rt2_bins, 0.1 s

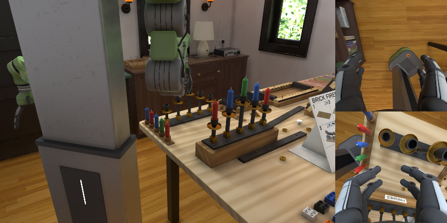R 468 -148 204, 1 0 -100, 91 -42 1, 44, tips 18 -30 147, 18 30 146, -18 30 146, -18 -29 146. L 128 464 127, 0 0 -100, 70 -71 0, 126, tips 18 74 147, 18 -74 147, -18 -74 147, -18 74 147. Base. Camera -651 -423 599, 88 27 -40, 29 -96 -2

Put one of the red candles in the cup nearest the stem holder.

0 107 130 121 128 128 147 167 128 128 128 128 128 128 128 128 128 128 128 128 128 128 128 128 128 128 0 128 128 128 128 128 128 128 128 128 128 128 128 128 128 128
